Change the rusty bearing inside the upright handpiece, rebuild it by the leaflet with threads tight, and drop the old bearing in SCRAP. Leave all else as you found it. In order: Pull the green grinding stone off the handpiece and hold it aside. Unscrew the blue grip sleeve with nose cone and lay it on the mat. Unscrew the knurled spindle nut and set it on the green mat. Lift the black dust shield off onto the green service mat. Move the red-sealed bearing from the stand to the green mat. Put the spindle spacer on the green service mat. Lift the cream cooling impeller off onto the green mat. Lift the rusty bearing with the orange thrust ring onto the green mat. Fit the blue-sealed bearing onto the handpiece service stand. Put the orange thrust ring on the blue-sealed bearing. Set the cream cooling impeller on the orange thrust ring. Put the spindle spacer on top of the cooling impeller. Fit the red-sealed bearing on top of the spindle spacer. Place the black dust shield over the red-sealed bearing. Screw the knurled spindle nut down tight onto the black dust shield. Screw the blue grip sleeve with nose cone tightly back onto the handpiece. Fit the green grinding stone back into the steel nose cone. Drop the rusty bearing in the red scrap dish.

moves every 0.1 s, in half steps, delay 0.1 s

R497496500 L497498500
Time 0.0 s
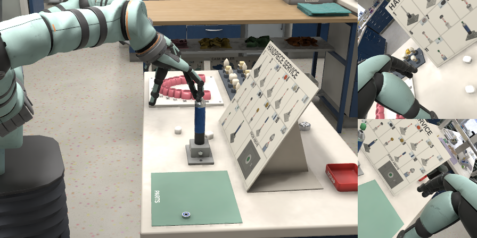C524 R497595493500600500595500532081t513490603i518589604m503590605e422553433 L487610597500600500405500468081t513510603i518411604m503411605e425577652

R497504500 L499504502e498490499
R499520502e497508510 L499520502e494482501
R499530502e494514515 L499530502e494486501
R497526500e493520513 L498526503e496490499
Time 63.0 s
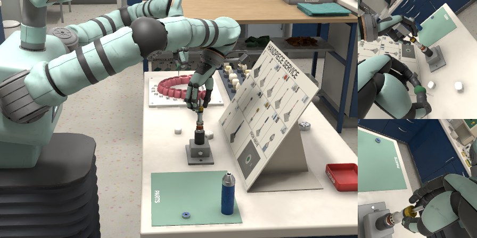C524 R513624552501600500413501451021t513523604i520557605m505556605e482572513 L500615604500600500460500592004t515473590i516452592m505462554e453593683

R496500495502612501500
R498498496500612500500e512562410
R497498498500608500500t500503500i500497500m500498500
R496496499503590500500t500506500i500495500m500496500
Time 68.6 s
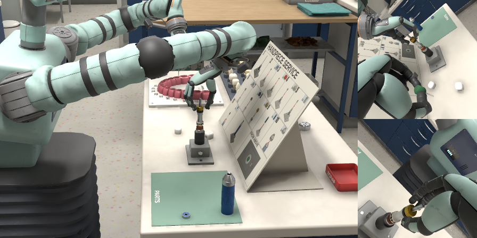C524 R513624552500600499401500513022t513522604i520557605m505556605e485582499 L500615604500600500460500592003t515473590i516452592m505462554e452593683

R497496498503590500500t500505500i500496500m501496500
R498496499503566500500m500496500
R497496500501534498500t500504500i500496500m500495500
R497496500501510498500t500504500i500496500m500501500
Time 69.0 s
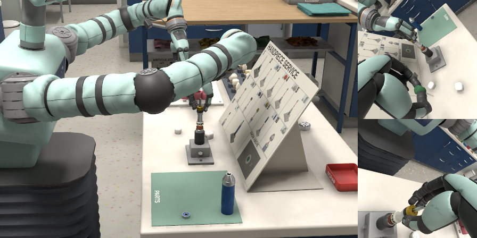C524 R513624551500600500426500567015t513526604i520553605m505554605e484590486 L500615603500600500460500592003t515473590i516452592m505462554e452593683

Rt500502500i500496500m500501500
Rt500501500i500501500m500498499
R498498499500500500500t500506498i499498499m500495499
Rt500510497i499496498m500493498
R496498499500486500500t500506498i499496499m500496499
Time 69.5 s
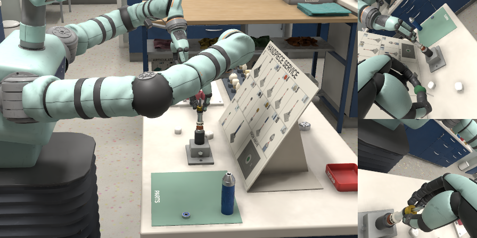C524 R513624551500600500427500568013t513527604i520552605m506553605e483590485 L500615604500600500460500592003t515473590i516452592m505462554e453593683

R496498499500464500500t500507498m499495498
R497498500500436500500t501508497i499496499
R497498500498408499500
R497498500500392497500t500509497
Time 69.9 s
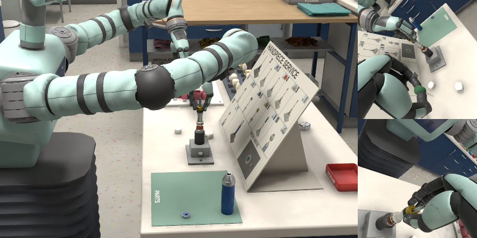C524 R513624551500600500407500537011t513528604i520552605m505552605e485583498 L500615604500600500460500592003t515473590i516452592m505462554e452593683

R496498499501388498500t500510497i499495498m500495498
R496496499500386500500t500511497i499494498
R497496498498386499500t500512496m500495498
R497496498500386497500
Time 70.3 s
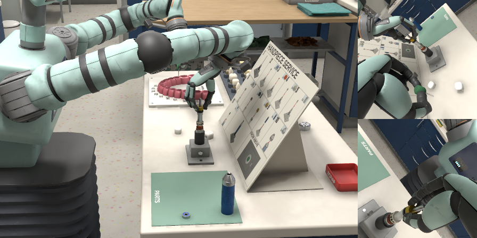C524 R514624552500600501411500455011t514528604i520551605m505551605e481570516 L500615604500600500460500592003t515473590i516452592m505462554e453593683

R495498497498386499500t499512496
R496498495498386499500t499510497
R496498495498386499500t499512496
R496496495501386498500
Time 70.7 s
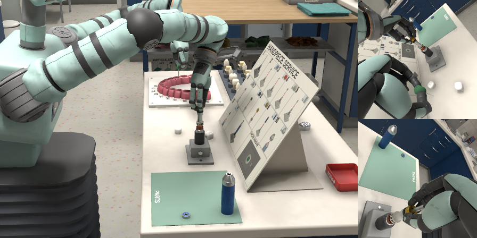C524 R513624552500600500476500403011t514527604i520551605m505551605e476560517 L500615604500600500460500592003t515473590i516452592m505462554e453593683

R498496496501386498500e490478446
R498498496500386500500
R498498496500388500500
R498498496502388501500
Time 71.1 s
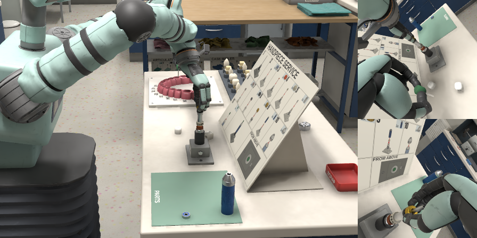C524 R513624552500600499559499419011t513527604i520550605m505550604e473555503 L500615604500600500460500592003t515473590i516452592m505462554e453593682

R498498496502386501500
R498498496503386500500
R498498496503388500500
R498498496502388501500
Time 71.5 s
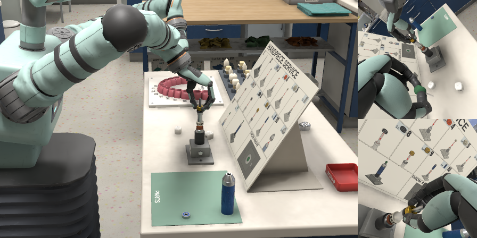C524 R513624552500600499600500492011t514527604i520551605m505550604e470559482 L500615604500600500460500592003t515473590i516452592m505462554e453594683

R500498497502386501500
R500498497503400500500
R501496496504424501500
Rt499506498i500497499m500498499
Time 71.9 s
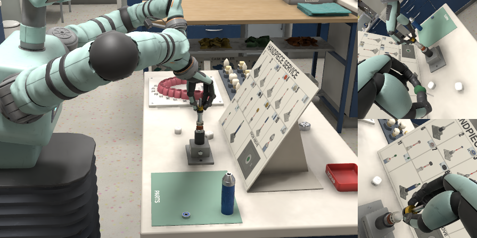C524 R513624552501600499576500565011t514528604i520551605m505551605e467567468 L500615604500600500460500592003t515473590i516452592m505462554e453594683

R501498498503514500500t500499500i500499500m500499500
R498498499502560501500t500499500i500501500m500501500
R498498499502592501500t500499500i499502500m500502500
R498498499500608500500t500498500i499502500m500502500
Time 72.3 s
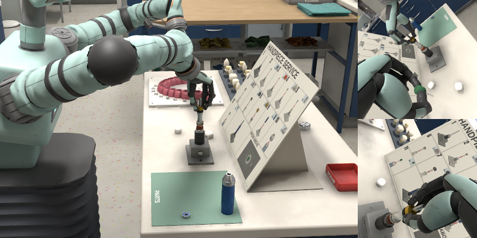C524 R513624551499600500588501548014t514526604i520553605m505552605e468564473 L500615604500600500460500592003t515473590i516452592m505462554e453593682

R500496500500614500500t500498500i500502500m500503500
R500496500498614499500t500498500m500502500
R497498500498614499500
R497498500498614499500
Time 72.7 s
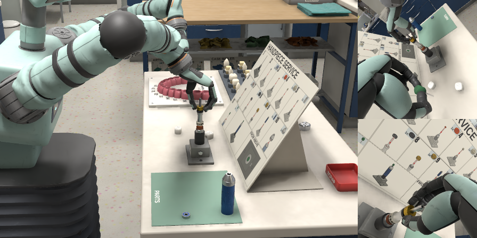C524 R514624551500600500594500466019t513523604i520555605m505555605e472556493 L500615604500600500460500592003t515473590i516452592m505462554e453593682

R497498500500614500500
R496496499500616500500
R497498498500614500500
R497498498500612500500m500501500
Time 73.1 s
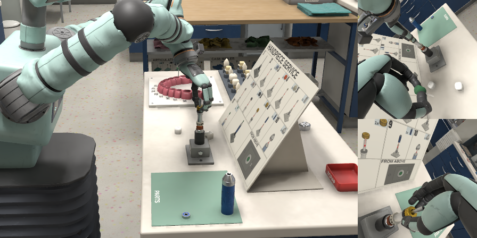C524 R513624551500600500533500406019t513523604i520555605m505555605e474557512 L500615604500600500460500592003t515473590i516452592m505462554e453593682

R497498498499612502500i500501500
R497498498500612500500t499499500
R497498498500610500500m500501500e524548515
R497498498502610501500i500501500
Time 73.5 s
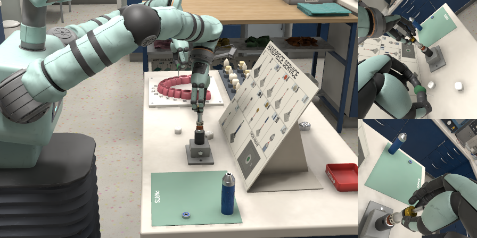C524 R513624552501600500450500413020t513523604i520556605m505556605e478565519 L500615604500600500460500592003t515473590i516452592m505462554e453593683

R497500498502612501500
R498498496500612500500
R496498495500610500500
R496500495500612500500
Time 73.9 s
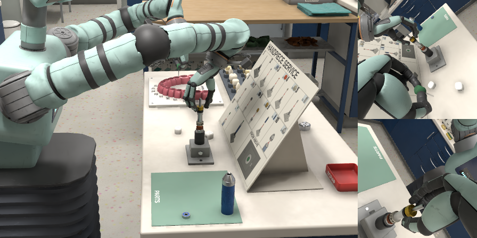C524 R514624552500600500402500481022t513522604i520556605m505556605e484576507 L500615604500600500460500592003t515473590i516452592m505462554e453593683

R496500495500612500500
R497496498503600500500t500505500i500496500m500496500
R496496499503578500500
R497496500503550500500i500495500
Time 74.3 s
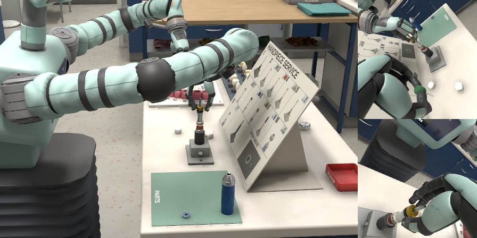C524 R514624551500600500417500556018t513524604i520555605m505555605e484588488 L500615604500600500460500592003t515473590i516452592m505462554e453593683

R497496500501522498500t500504500i500495500m500501500
Rt500504500i500497500
Rt500501500i500499500m500499500
Rt501506498i499498499m500496499
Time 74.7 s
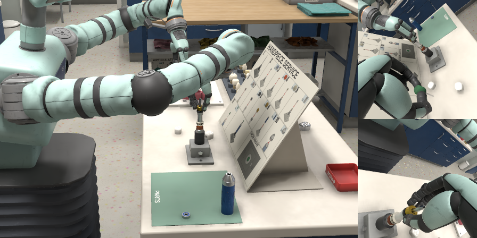C524 R513624551500600500427500568014t513527605i520552606m505554605e483589485 L500615604500600500460500592003t515473590i516452592m505462554e453593683

Rt501509497i499496498m500495498
hold
R497500500i499495499m500495499
Ri499495499
R496498499 Lt499497499
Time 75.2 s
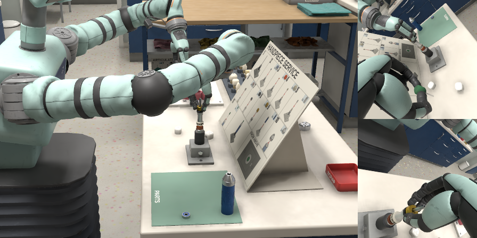C524 R513624551500600500427500568011t513528604i520551605m505552605e483589485 L500615604500600500460500592003t515473590i516452592m505462554e453593683

Rt500510497i499495498
Rt500509497
R498498499500496500500i499496499
R498498499500476500500
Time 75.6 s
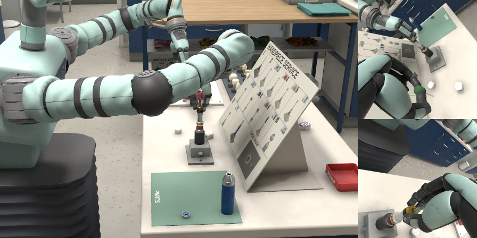C524 R513624551500600500426500567011t513528604i520551605m505552605e483589485 L500615604500600500460500592003t514473590i516452592m505462554e453593683

R498498499500450500500
R497500500500420500500
R497500500498398499500
R497498500498390499500t500511497i499495498m500495498
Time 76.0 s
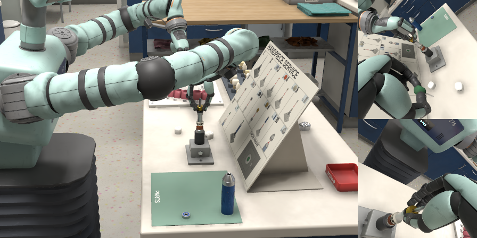C524 R513624551500600500401500517011t513528604i520550605m505552605e485581500 L500615604500600500460500592003t514473590i516452592m505462554e453593683

R496498499501388498500t500512496m500494497
R496498499501386498500t500513496i499494498
R496498499498386499500
R496496499498386499500m500495498
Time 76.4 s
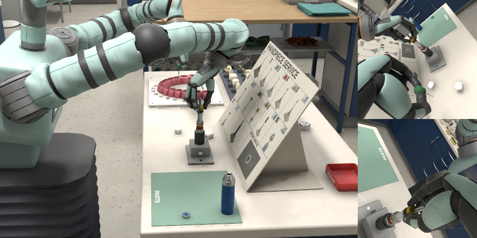C524 R514624552500600501422500437011t513528604i520550605m505552605e480568517 L500615604500600500460500592003t514473590i516452592m505462554e453593683

R495498497498384499500t499513496i499495498
R495498497498384499500
R495498497501386498500
R495498497501386498500e490476451
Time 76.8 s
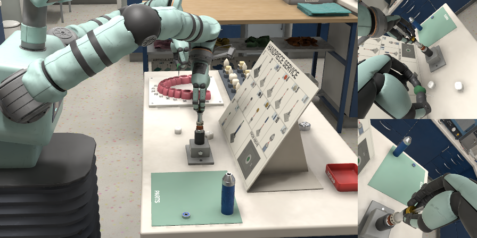C524 R514624552500600500498500400011t513527604i520550605m505551605e475559515 L500615604500600500460501592003t514473590i516452592m505462554e453593683

R495498497500386500500
R496498495500386500500
R496498495503386500500
R496498495503386500500
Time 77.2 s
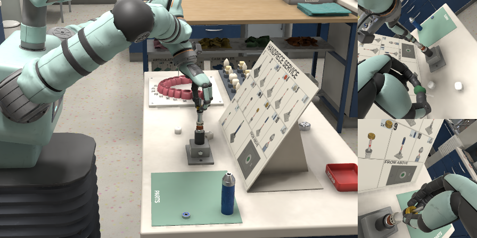C524 R513624552500600500574500433011t513527604i520550605m505551604e473555500 L500615604500600499460501592003t514473590i516452592m505462554e453593682

R498498496502386501500
R498498496502386501500
R498498496503384500500
R498498496503384500500
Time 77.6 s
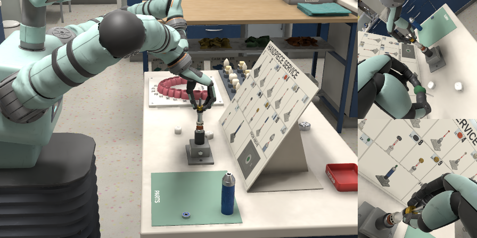C524 R513624552500600499599500513011t513527604i520550605m505551604e469560479 L500615604500600500460501592003t514473590i516452592m505462554e453594682

R498498496503390500500
R501496496503412500500
R501496496503440500500t499510497i499496499m500496499
R500498497503488500500t499503499i500498500m500499500
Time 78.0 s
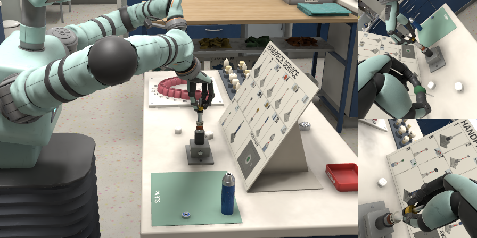C524 R513624551500600499570501571011t513528604i520551605m505551605e468568468 L500615604500600500460500592003t514473590i516452592m505462554e453594683

R498498499503536500500t500499500i500499500m500501500
R498498499502576501500t500498500i500500499m500502500
R498498499502602501500t500498500i499501499m500502500
R497496500501612498500t500498500i499502500m500503500 Lt501497499
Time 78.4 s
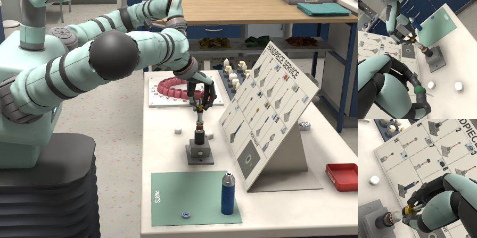C524 R513624551499600500596501529015t513525605i521553605m505553605e469562475 L500615604500600500460500592003t514473590i516452592m505462554e453594682

R497496500500614497500t500497500i499503500
R497496500498614499500i500502500
R497496500500614500500
R497496500500612500500
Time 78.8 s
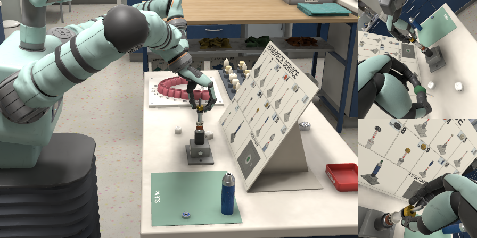C524 R514624551500600501584500445020t513522605i520555605m505555605e472556496 L500615604500600500460500592004t515473590i516452592m505462554e453593682

R497498500500612500500
R496498499500614500500
R496498499499614502500
R496498499499612502500i500501500m500501500
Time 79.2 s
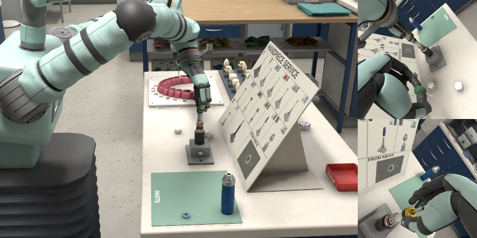C524 R513623552500600500512500401020t513522605i520555605m505555605e475558513 L500615604500600500460500592004t515473590i516452592m505462554e453593683

R497498498500610500500
R497498498500610500500
R498498496500610500500t499500500
R498498496500612500500e528554481
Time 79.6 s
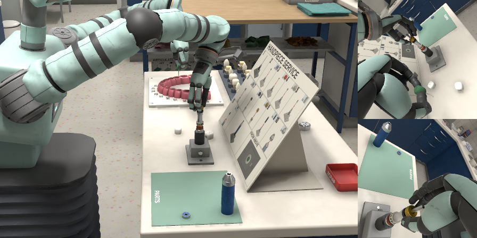C524 R513623552500600500433500426021t513522605i520556605m505556605e478566519 L500615604500600500460500592004t515473590i516452592m505462554e453593683

R497500498500612500500
R498500496502610501500
R496498495503612500500
R496498495501612498500
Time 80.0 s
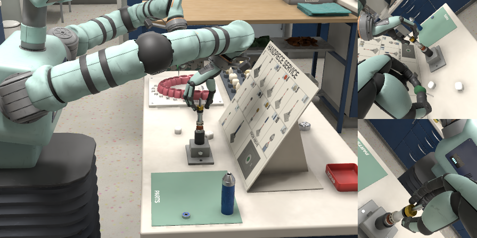C524 R513624552500600500400500502021t512522605i520556605m505556605e484579504 L500615604500600500460500592004t515473590i516452592m505462554e453593683

R496498495500608500500t500503500i500499500m500498500
R497496498502590501500t500505500i500497500m500496500
R497496500503564500500t500505500
R497496500503534500500t500505500i500496500m500496500
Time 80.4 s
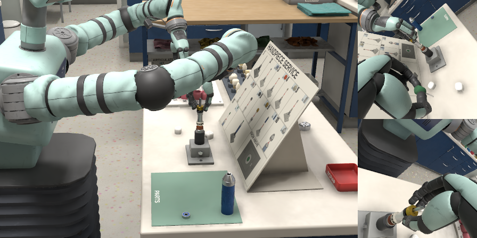C524 R513624551500600499423500564015t512526605i520554605m505554605e484589487 L500615603500600500460500592004t515473590i516452592m505462554e453593683

R497496500501512498500t500505500i500496500m500501500
Rt501500500
Rt500502499i500501500m500499500
R497498500500494500500t501508497i499498499m500496499
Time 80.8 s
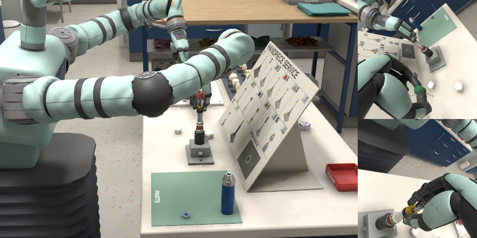C524 R513624551500600500427500568014t513526605i520552605m505554605e484589485 L500615604500600500460500592004t515473590i516452592m505462554e453593683

R497498500500476500500t501512496i499496498m500494498
R497498500500450500500t500507498i499497499m500497499
R496498499500420500500t500507498m500497499
R496498499501398498500t500508498i499496499m500496499
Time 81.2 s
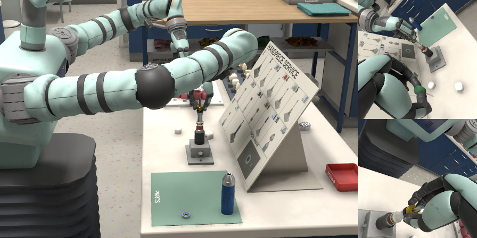C524 R514624551500600500407500537012t513528604i520552605m505553605e485585495 L500615604500600500460500592004t515473590i516452592m505462554e453593683

R494496501501390498500t500510497
R496496499498386499500t500511497i500495499m500495498
R496496499498386499500t500513496
R496496499498386499500t500514496i499494499m500495498
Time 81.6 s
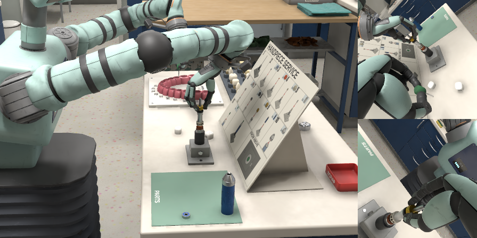C524 R514624552500600501411500455011t513528604i520552605m505552605e482571515 L500615604500600500460500592004t515473590i516452592m505462554e453593683

R495496497498386499500t500513496i499494498
R496496495498386499500
R496496495501386498500
R496496495501386498500
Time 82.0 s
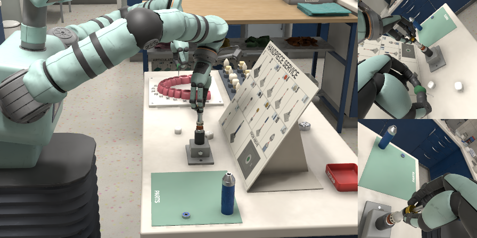C524 R513623552500600500476500403011t513528605i520551605m505552605e476561517 L500615604500600500460500592004t515473590i516452592m505462554e453593683

R496496495500386500500
R498496496500386500500e491480440
R499496494501386498500
R499496494501386498500
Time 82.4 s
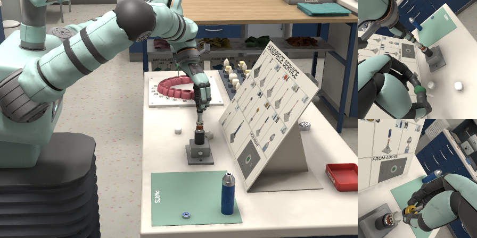C524 R513623552500600500559500419011t513527605i520550605m505551605e473556505 L500615604500600500460501592004t515473590i516452592m505462554e453593682

R498496496503386500500
R500496497502386501500
R500496497502386501500
R498496496503386500500
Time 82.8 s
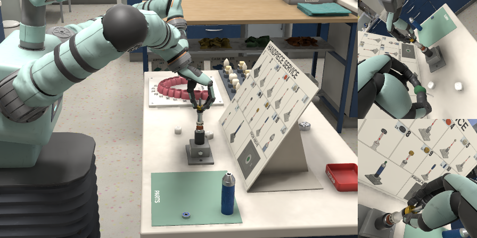C524 R513623552499600499600501492011t513527605i520551605m505551605e470558484 L500615604500600500460500592004t515473590i516452592m505462554e453593682

R498496496503386500500t499515495i499496499
R500496497503390500500
R500494497503410500500
R501494498504438501500
